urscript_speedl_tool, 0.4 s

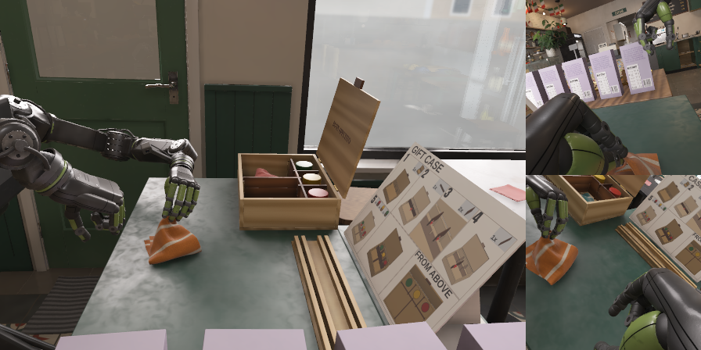R -269 364 595, -9 98 16, 87 0 49, 19, tips 15 23 124, 15 71 126, 6 44 74, -10 41 66, -22 39 59. L -213 461 842, -17 74 -65, -44 53 73, 0, tips 11 -42 125, 20 -45 124, 4 -51 127, -13 -48 121, -28 -49 109. Base. Camera 1347, 1 38 92, 100 -4 0

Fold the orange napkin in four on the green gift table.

speedl(in_tool([0.000, 0.000, 0.000, 0.00, 0.00, 0.00]), a=5) # right
rq_move(203) # right
set_thumb([0.000, 0.000, 0.000]) # right
set_index([0.000, 0.000, 0.000]) # right
set_middle([0.000, 0.000, 0.000]) # right
set_ring([0.000, 0.000, 0.000]) # right
set_little([0.000, 0.000, 0.000]) # right
speedl(in_tool([0.013, 0.002, -0.014, 0.00, 0.00, 0.00]), a=5) # left
rq_move(255) # left
set_thumb([0.000, 0.000, 0.000]) # left
set_index([0.000, 0.000, 0.000]) # left
set_middle([0.000, 0.000, 0.000]) # left
set_ring([0.000, 0.000, 0.000]) # left
set_little([0.000, 0.000, 0.000]) # left
set_base([0.000, 0.000, 0.000])
